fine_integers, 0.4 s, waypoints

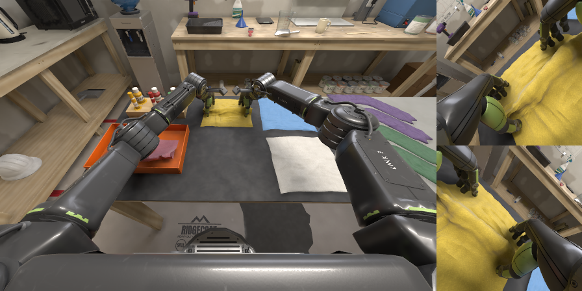R 705 -131 15, 1 3 -100, 98 19 1, 76, tips 15 6 125, 21 103 125, 4 90 125, -12 77 121, -28 72 109. L 707 43 15, 1 -1 -100, -98 22 -2, 71, tips 14 -7 124, 21 -104 125, 5 -82 125, -12 -81 121, -28 -90 109. Base. Head 0 52. Camera 98 0 494, 61 0 -79, 0 -100 0
70471,-13145,1497,-19862,-24188,-395,7561,1512,629,12465,2065,10345,12498,430,9036,12533,-1206,7745,12130,-2753,7207,10906,70722,4309,1502,-19569,24500,-240,7063,1431,-735,12446,2069,-10354,12495,452,-8241,12550,-1218,-8067,12149,-2759,-9027,10886,0,0,0,4,9086

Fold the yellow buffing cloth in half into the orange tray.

70503,-13173,1212,-19866,-24167,-382,5842,1509,1151,12450,2060,10425,12495,431,8414,12514,-1205,7039,12131,-2760,6394,10907,70797,4292,1313,-19561,24493,-271,5196,1536,-1243,12437,2063,-10393,12504,406,-7387,12562,-1217,-7260,12151,-2750,-9048,10893,7,21,-2,20,9087
